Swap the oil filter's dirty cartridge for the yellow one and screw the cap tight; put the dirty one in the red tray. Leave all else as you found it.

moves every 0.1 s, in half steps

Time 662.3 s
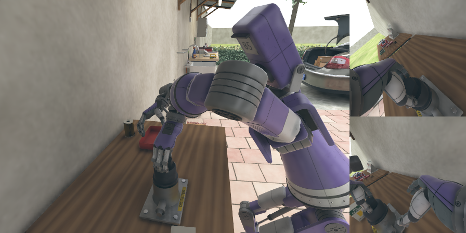C524 R477592416520565427403500474075t515502625i521592626m504592625r488593622e553589490 L488597374500600500543500590061t515492624i522416625m503415626r487415622e526524331

L500500500500518500500
L500500500500542500500
L502500499500572500500m501500500e525528436
L502500499500594500500
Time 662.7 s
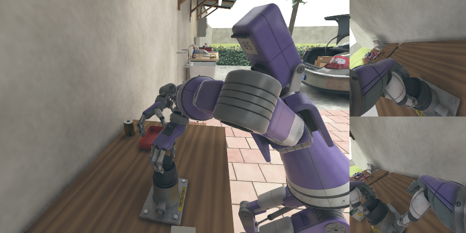C524 R477592417520565427403500474075t515502625i521592626m504592625r488593622e553589490 L489597374500600500574500567061t515491624i522416625m504415626r487415622e528527324

L500500500500604500500
L500500500500608500500
L500500500500608500500
L500500500500608500500
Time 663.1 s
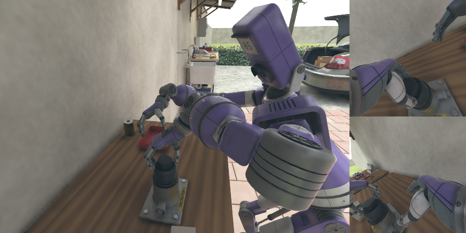C524 R477592416520565427403500474075t515502625i521592626m504592625r488593622e553589490 L489597374500600500600500495061t515491624i522416625m504415626r487415622e539545303

L500502500500610500500
L499502498500610500500
L499502498501606502500
L500500500501604502500
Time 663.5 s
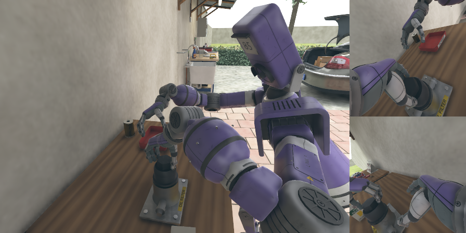C524 R477592416520565427403500474075t515502625i521592626m504592625r488593622e553589490 L489597374500600501567500426061t515491624i522416625m504415626r487415622e545565295

L500500500499604502500
L499500498498604501500e476440517
L499500498500606500500
L500500500500606500500
